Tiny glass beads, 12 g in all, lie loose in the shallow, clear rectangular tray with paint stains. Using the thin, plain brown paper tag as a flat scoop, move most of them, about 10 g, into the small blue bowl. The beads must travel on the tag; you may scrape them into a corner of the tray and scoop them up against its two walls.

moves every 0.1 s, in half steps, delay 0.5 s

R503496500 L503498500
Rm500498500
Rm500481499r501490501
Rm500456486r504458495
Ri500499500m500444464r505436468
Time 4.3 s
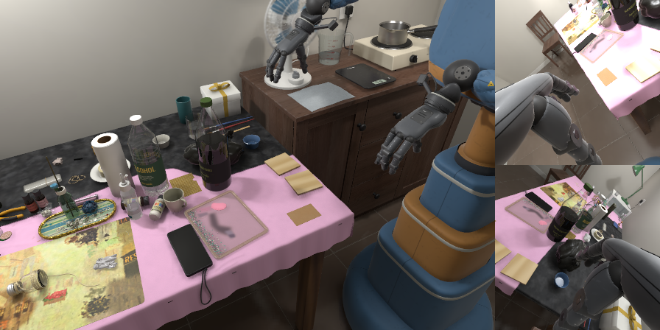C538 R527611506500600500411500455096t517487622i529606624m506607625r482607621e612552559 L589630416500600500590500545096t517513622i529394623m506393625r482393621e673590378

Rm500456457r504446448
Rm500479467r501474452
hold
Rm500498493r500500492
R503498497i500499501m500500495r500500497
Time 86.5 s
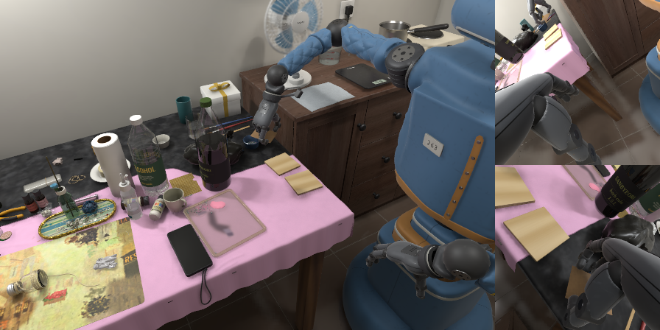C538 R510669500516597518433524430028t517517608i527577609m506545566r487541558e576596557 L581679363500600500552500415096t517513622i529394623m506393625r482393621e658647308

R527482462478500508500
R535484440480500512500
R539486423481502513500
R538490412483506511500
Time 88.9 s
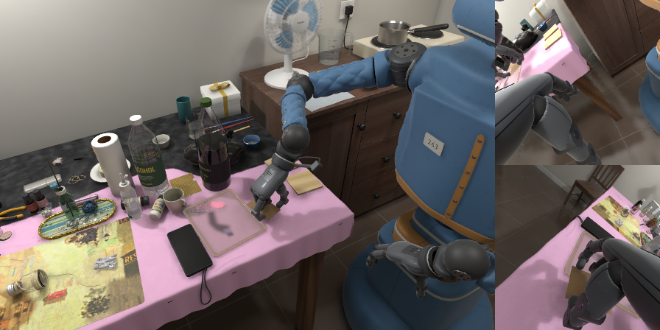C538 R501671405504600494414500449028t517517608i527577609m506545566r487541558e536623498 L581679363500600500552500415096t517513622i529394623m506393625r482393621e658646308

R441500505487506494500
R463490510478502489500e498496496
R483490511484500491500
hold
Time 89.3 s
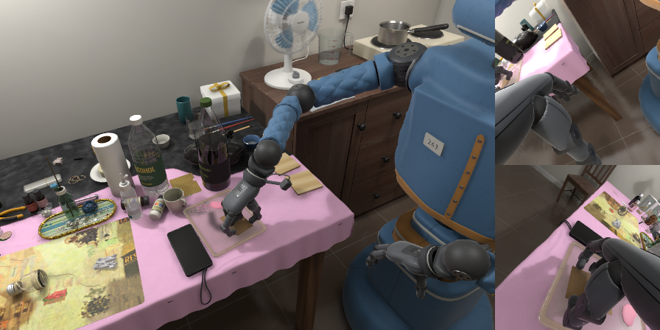C538 R483674398504600494412501453028t517517608i527577609m506545566r487541558e535624487 L581679363500600500552500415096t517513622i529394623m506393625r482393621e658646308

hold
R502496501
hold
hold
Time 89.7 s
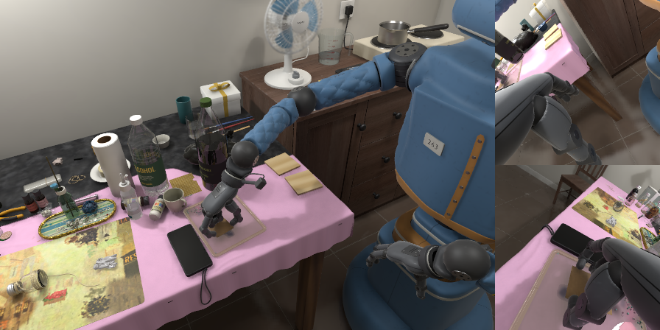C538 R472675398509598485410502456028t517517608i527577609m506545566r487541558e535623481 L581679363500600500552500415096t517513622i529394623m506393625r482393621e658646308

hold
R500496503
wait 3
R503502503502498501500
R502508504
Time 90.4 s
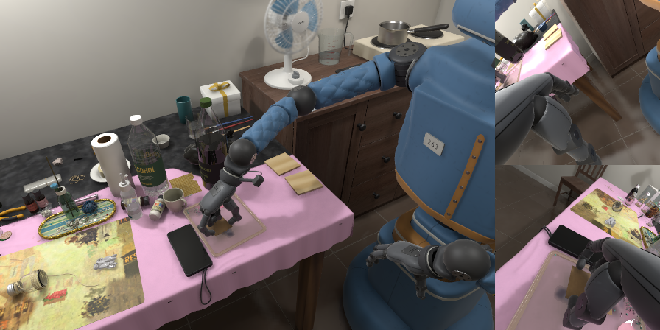C538 R472674398510598484410502456028t517517608i527577609m506545566r487541558e535623481 L581679363500600500552500415096t517513622i529394623m506393625r482393621e658646308

R502512504503496503500
R503510505503496503500
R501506508503496503500
R500502513503496503500
R494500519503494503500
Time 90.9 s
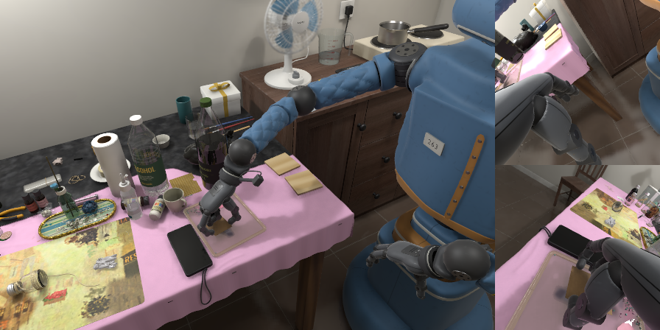C538 R472675398509598484411501455028t517517608i527577609m506545566r487541558e535623481 L581679363500600500552500415096t517513622i529394623m506393625r482393621e658646308

R491500523
R488500527502498501500
R487498528
R484498531502500501500
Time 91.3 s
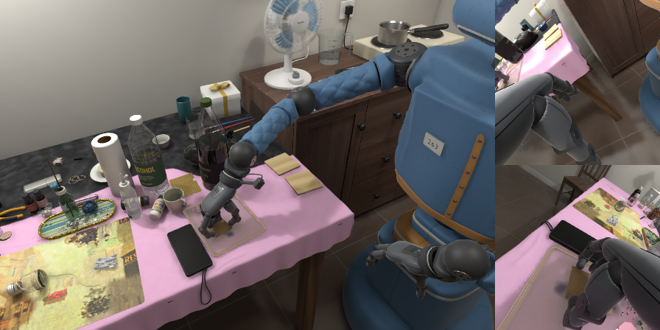C538 R471677399508599487412501453028t517517608i527577609m506545566r487541558e535623481 L581679363500600500552500415096t517513622i529394623m506393625r482393621e658646308

R483498530
R485496524500502500500
R486496520500506500500
R484496516500510503500
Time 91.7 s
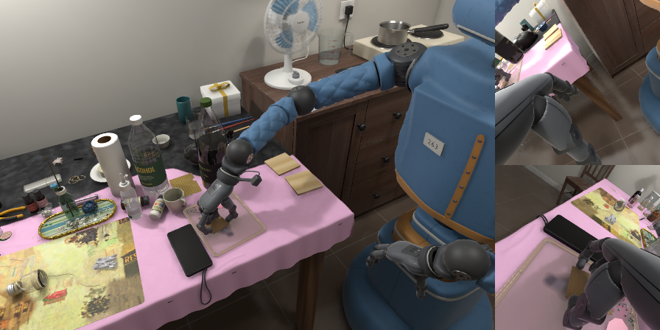C538 R469678404507599489413501450028t517517608i527577609m506545566r487541558e535623484 L581679363500600500552500415096t517513622i529394623m506393625r482393621e658646308

R485496511499510502500
R489496507500510500500
R492496506500510500500
R493498505500508500500
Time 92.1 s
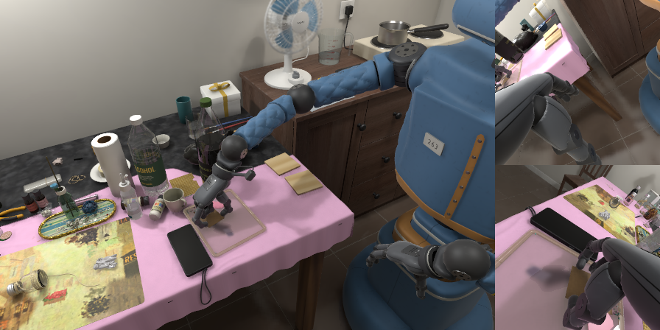C538 R464678410507599489413501451028t517517608i527577609m506545566r487541558e535623486 L581679363500600500552500415096t517513622i529394623m506393625r482393621e658646308

R495498503500506500500
R497496503502506501500
R499496504
R500498503503500503500
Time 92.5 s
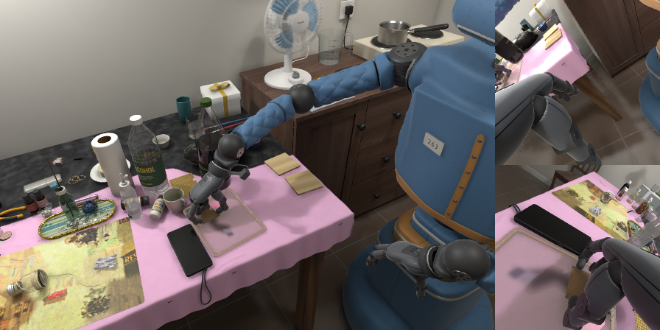C538 R461678412505599489409500458028t517517608i527577609m506545566r487541558e535623485 L581679363500600500552500415096t517513622i529394623m506393625r482393621e658646308

R502498501503500503500
R502496501505500504500
R503494500507500504500
R504496501507500504500
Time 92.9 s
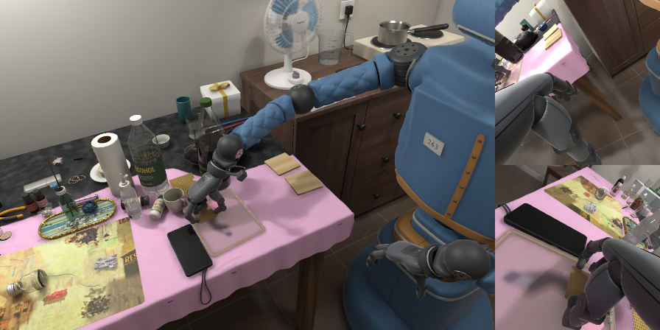C538 R460678413505599489407500462028t518516608i527577609m506545566r487541558e535623484 L581679363500600500552500415096t517513622i529394623m506393625r482393621e658646308

R503496500505500504500
R503494500503500503500
R504492498
R504492498
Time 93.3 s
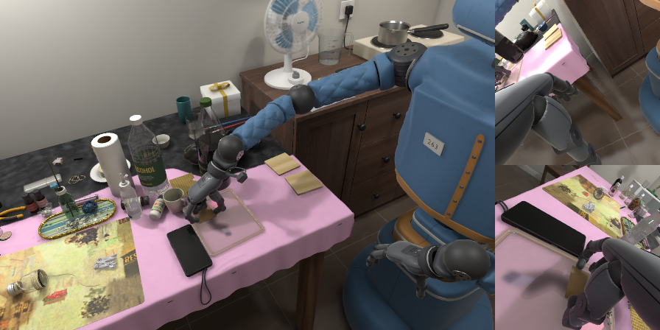C538 R459678413503600491407499463028t518516608i527577609m506545566r487541558e534623484 L581679363500600500552500415096t517513622i529394623m506393625r482393621e658646308

R506492500
R506492500498500499500
R503492500497500497500
R502492501
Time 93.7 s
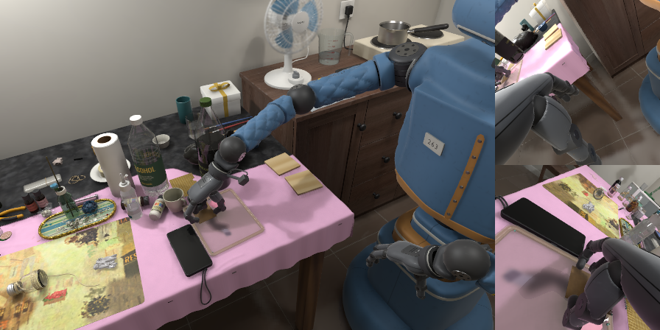C538 R459677413500600495407499463028t517517608i527577609m506545566r487541558e534622483 L581679363500600500552500415096t517513622i529394623m506393625r482393621e658646308

R503492500497500500500
hold
hold
hold
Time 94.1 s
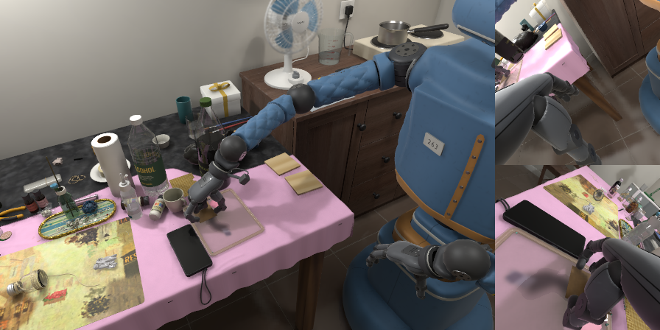C538 R460676412501600495407499463028t517517608i527577609m506545566r487541558e534622483 L581679363500600500552500415096t517513622i529394623m506393625r482393621e658646308

hold
hold
R507498501502500501500
R511500499503500503500
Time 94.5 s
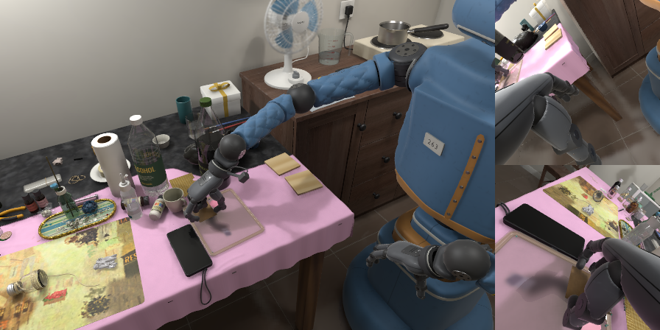C538 R460676412501600493407499463028t517517608i527577609m506545566r487541558e534622483 L581679363500600500552500415096t517513622i529394623m506393625r482393621e658646308

R518498497e499496504
R524494497
R532492496499500502500
R541494495
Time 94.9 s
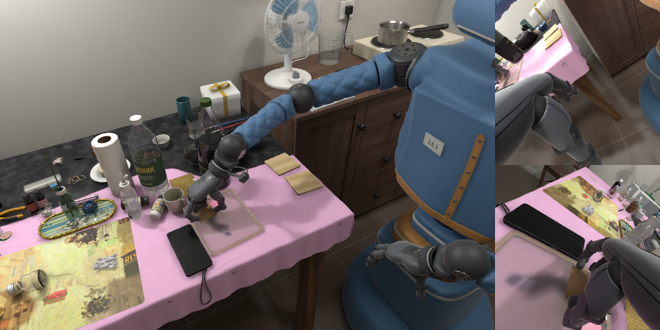C538 R460676412501600493407499463028t517517608i527577609m506545566r487541558e534622483 L581679363500600500552500415096t517513622i529394623m506393625r482393621e658646308

R549492497
R557490498498498499500
R567488502498494499500
R574488508498492499500
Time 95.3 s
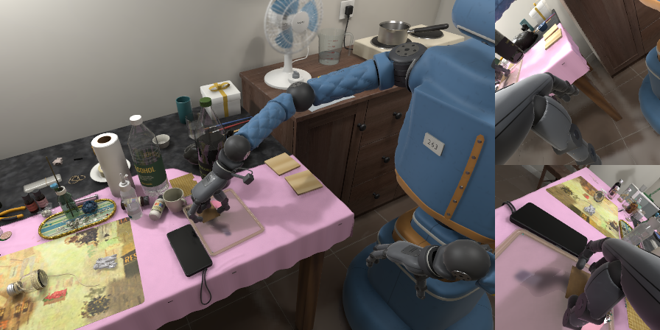C538 R464676411500600495407498463028t517517608i527577609m506545566r487541558e534621487 L581679363500600500552500415096t517513622i529394623m506393625r482393621e658646308

R583488513498490496500
R588486520498488496500e510494550
R589484528500488497500e512490554
R587484537500488497500e515492557
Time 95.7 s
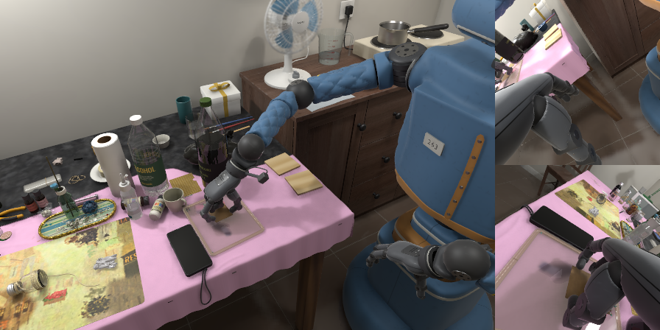C538 R475674411500600494408497462028t517517608i527577609m506545566r487541558e535623495 L581679363500600500552500415096t517513622i529394623m506393625r482393621e658646308

R583486544500488497500e519492561
R580486552500488497500e524488565
R573486562501488498500e528482569
R567488570503488497500
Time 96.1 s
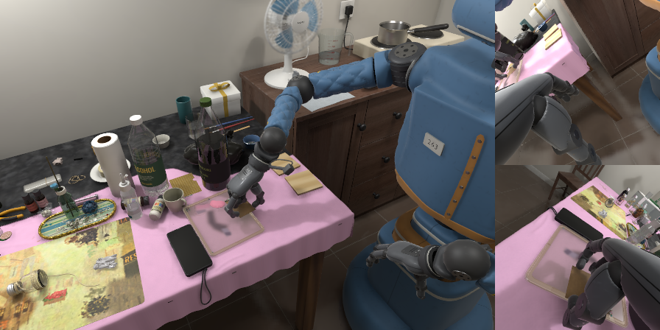C538 R493672414502600493411498455028t517517608i527577609m506545566r487541558e537622507 L581679363500600500552500415096t517513622i529394623m506393625r482393621e658646308

R556490576503488497500
R547490581501488498500
R536490588501488498500
R526492590501488498500
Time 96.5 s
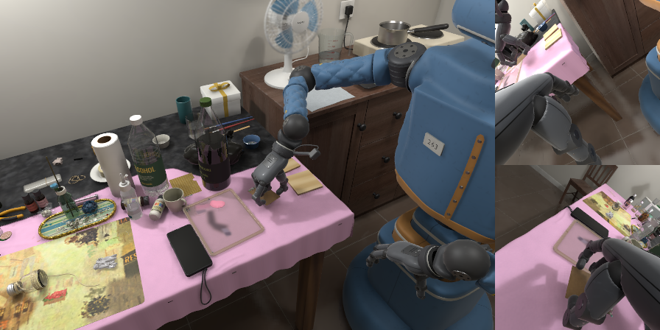C538 R508670423503600492414499448028t517517608i527577609m506545566r487541558e541620518 L581679363500600500552500415096t517513622i529394623m506393625r482393621e658646308

R516494592500490500500
R508496593502490501500
R501496592502488501500
R492498593501488498500
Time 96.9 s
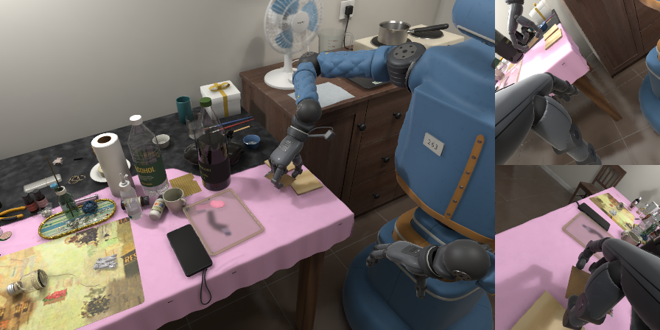C538 R521668439504600494419500441028t517517608i527577609m506545566r487541558e550614535 L581679363500600500552500415096t517513622i529394623m506393625r482393621e658646308

R485500589503488500500
R479500587503490503500
R477500580502492501500
R476500572502496501500
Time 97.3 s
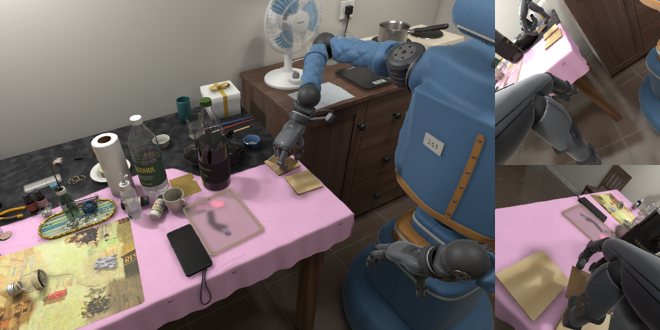C538 R524667462504600495425500434028t517517608i527577609m506545566r487541558e570601554 L581679363500600500552500415096t517513622i529394623m506393625r482393621e658646308

R475500560
R477500552e512502505
R479500543
R480498536
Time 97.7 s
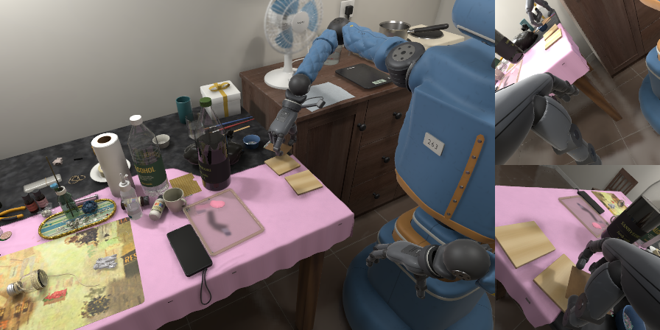C538 R520667482504600497431500428028t517517608i527577609m506545566r487541558e580593559 L581679363500600500552500415096t517513622i529394623m506393625r482393621e658646308

R485498530
R489498522499500502500
R493496515
R498496509497500500500
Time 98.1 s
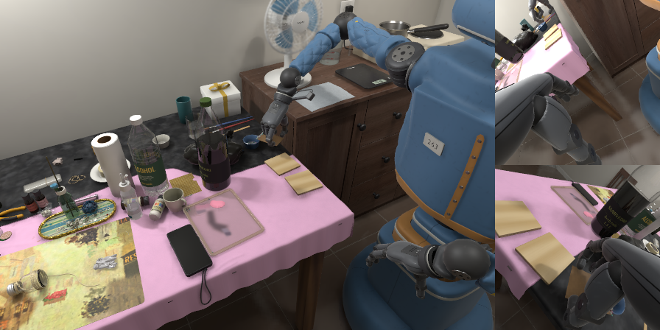C538 R515668493504600497431500427028t517517608i527577609m506545566r487541558e583591560 L581679363500600500552500415096t517513622i529394623m506393625r482393621e658647308

R500496503
hold
hold
hold
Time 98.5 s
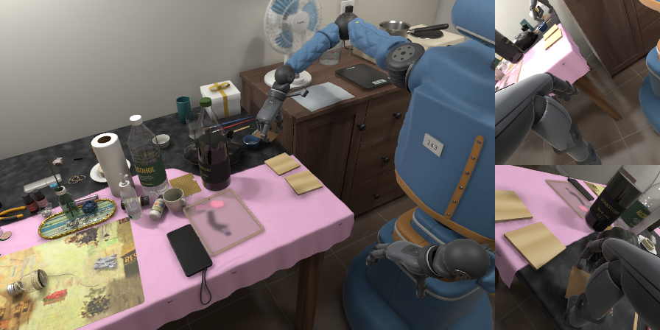C538 R511668500503600496431500427028t517517608i527577609m506545566r487541558e584592560 L581679363500600500552500415096t517513622i529394623m506393625r482393621e658647308

hold
hold
R504498498
hold
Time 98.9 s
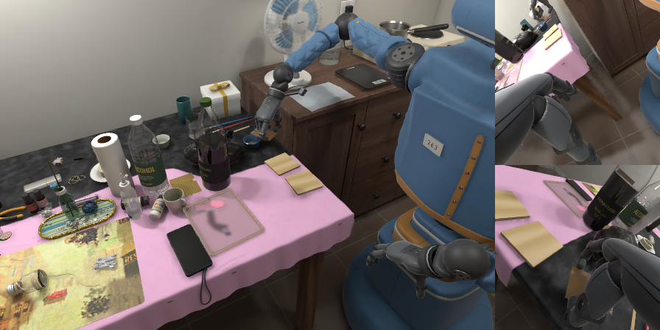C538 R510668501504600495432499427028t517517608i527577609m506545566r487541558e584592560 L581679363500600500552500415096t517513622i529394623m506393625r482393621e658647308

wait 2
R501500498505498497500
R500502497512500495500
R500504497515500494500
R500502497515500494500
R500498500512500495500
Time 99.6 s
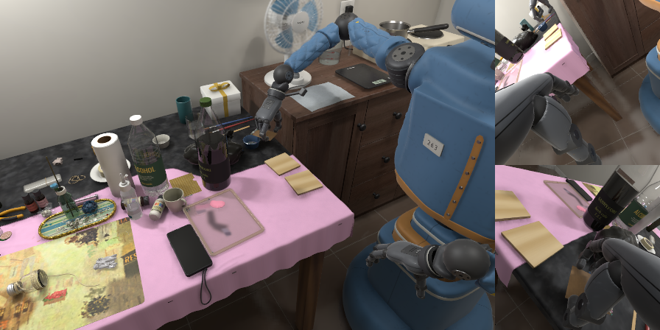C538 R510668501504600495432499427028t517517608i527577609m506545566r487541558e584592560 L581679363500600500552500415096t517513622i529394623m506393625r482393621e658647308

R501496498512500495500
R501496498511500493500
R500494497511500493500
R500494497511500493500
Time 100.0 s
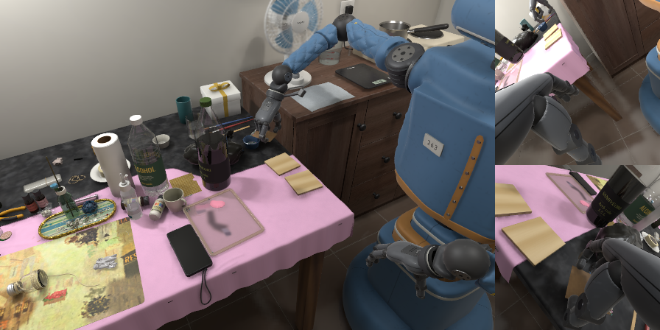C538 R510669500507600504432508427028t517517608i527577609m506545566r487541558e580593559 L581679363500600500552500415096t517513622i529394623m506393625r482393621e658647308

R503494497511500493500
hold
hold
hold
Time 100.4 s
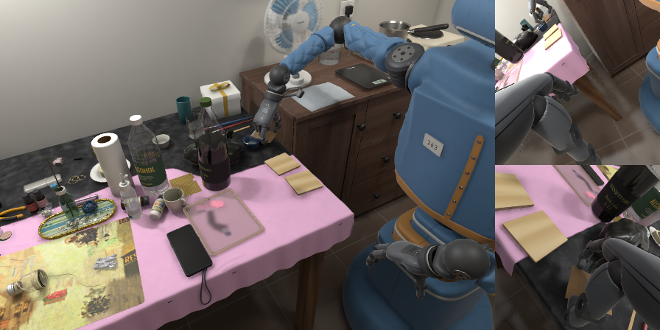C538 R510669501512598512432517428028t517517608i527577609m506545566r487541558e577595558 L581679363500600500552500415096t517513622i529394623m506393625r482393621e658647308

hold
hold
hold
R505492491
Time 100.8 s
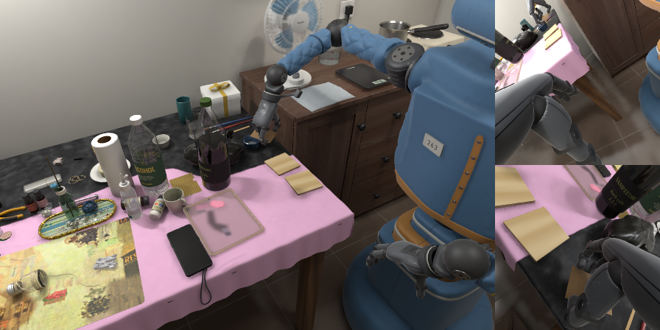C538 R510669500516597518433524430028t517517608i527577609m506545566r487541558e575596557 L581679363500600500552500415096t517513622i529394623m506393625r482393621e658647308

R510484479497502500500
R515480458494500500500
R519478437492500504500
R519484416489500504500
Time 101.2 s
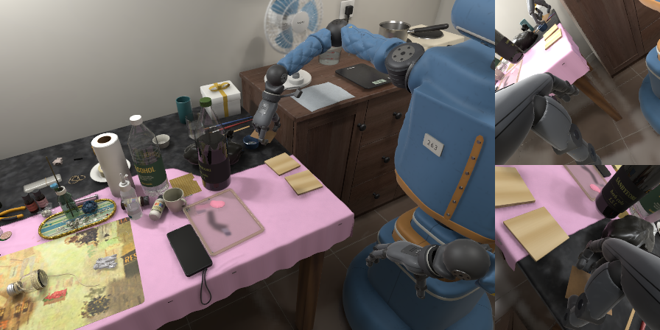C538 R510669500516597518433524429028t517517608i527577609m506545566r487541558e575596557 L581679363500600500552500415096t517513622i529394623m506393625r482393621e658647308

R516492401486500504500
R508502394486500504500
R503508395488500505500
R497514395488500505500e442538457
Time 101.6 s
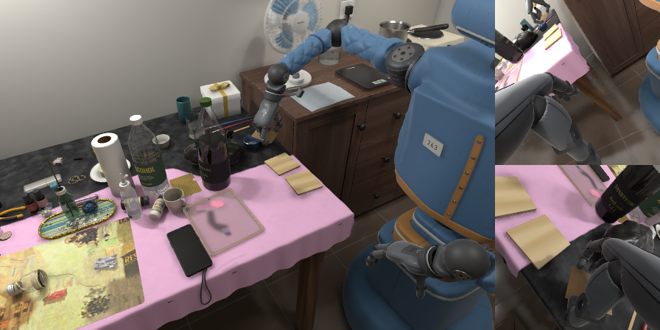C538 R512666496515597516433522429028t517517608i527577609m506545566r487541558e575597557 L581679363500600500552500415096t517513622i529394623m506393625r482393621e658647308

R490520397486500504500
R480524402486500504500
R475532408487500502500
R471530420490500505500
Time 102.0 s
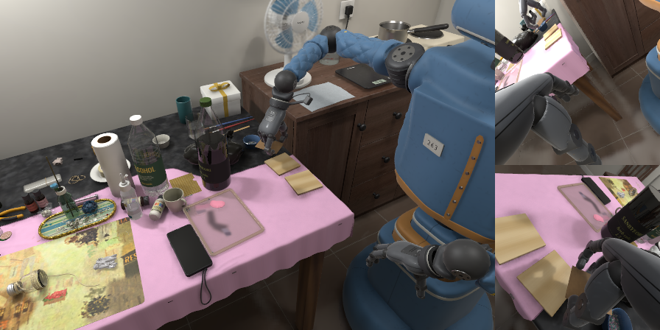C538 R514665472512599506432513428028t517517608i527577609m506545566r487541558e565604551 L581679363500600500552500415096t517513622i529394623m506393625r482393621e658647308

R472526437493500505500
R478518458
R487510476
R495506490
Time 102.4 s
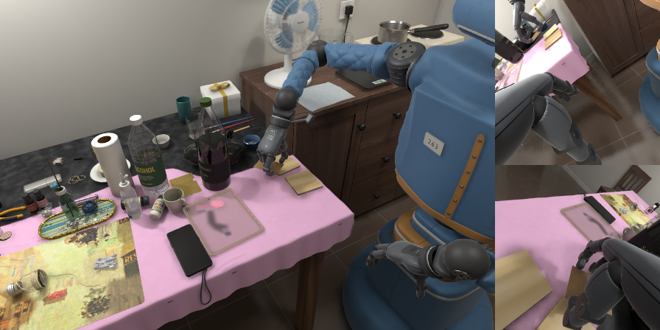C538 R511671450510599497432504427028t517517608i527577609m506545566r487541558e553613539 L581679363500600500552500415096t517513622i529394623m506393625r482393621e658646308

R498506499
R502506501
R503504500
hold
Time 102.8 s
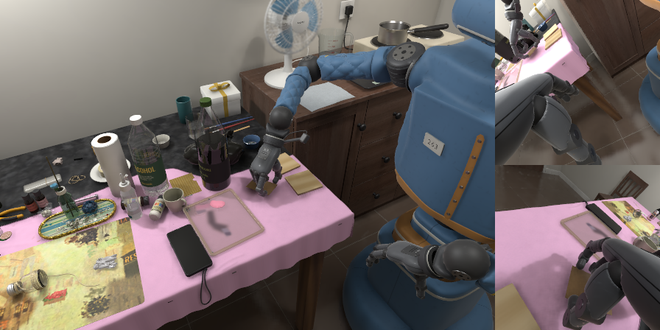C538 R506676438508599493432500427028t517517608i527577609m506545566r487541558e548619531 L581679363500600500552500415096t517513622i529394623m506393625r482393621e658646308

hold
hold
hold
hold
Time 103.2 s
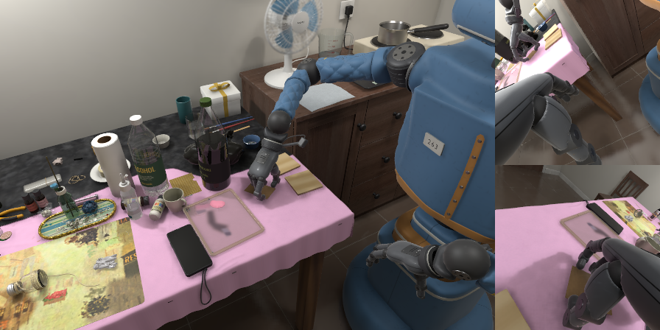C538 R505678436508599493432500427028t517517608i527577609m506545566r487541558e548620529 L581679363500600500552500415096t517513622i529394623m506393625r482393621e658646308

R502496501
hold
R502496501
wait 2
Rt500504500r500501499
Rt500502505i500498504m500499502r500500501
Rt500494513i500506512m500499505r500499505
Rt500487514i501512514m500500506r500498507
Rt500486511i501511511m500500506r500499507
Rt501484506i501507505m500500505
